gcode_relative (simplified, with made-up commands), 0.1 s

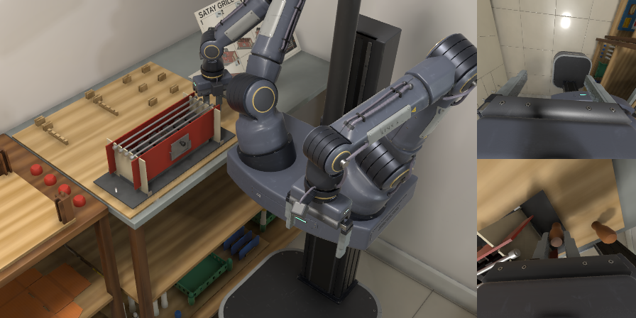R -7 -402 84, 0 0 -100, -90 43 0, 27. L 385 222 276, 0 0 -100, 0 -100 0, 110. Base. Camera 1134 625 1178, -59 -48 -64, -64 77 2

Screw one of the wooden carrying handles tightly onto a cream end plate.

T1 G91 G1 X0.0 Y0.0 Z0.0 A0.0 B0.0 C-11.4 S0.1
